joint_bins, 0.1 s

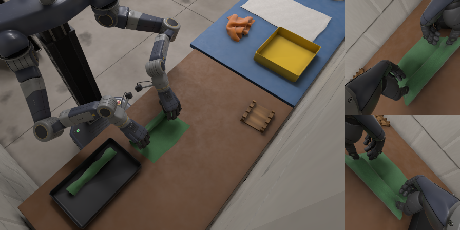R joints 17 55 -58 87 31 -80 28, 570 -25 895, 1 0 -100, 94 35 1, 22, tips 15 28 124, 21 66 126, 4 64 125, -13 66 122, -28 68 110. L joints 44 71 -84 97 47 -69 42, 557 147 894, 1 0 -100, -98 18 -1, 23, tips 15 -28 124, 21 -66 126, 4 -66 125, -13 -64 122, -28 -66 110. Torso joints 534. Base. Camera 1012 -249 1910, -37 35 -86, 68 73 0

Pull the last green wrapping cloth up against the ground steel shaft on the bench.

128 128 128 128 128 128 128 66 128 128 128 128 128 128 128 128 128 128 128 128 128 128 128 128 128 128 128 128 128 128 77 128 128 128 128 128 128 128 128 128 128 128 128 128 128 128 128 128 128 128
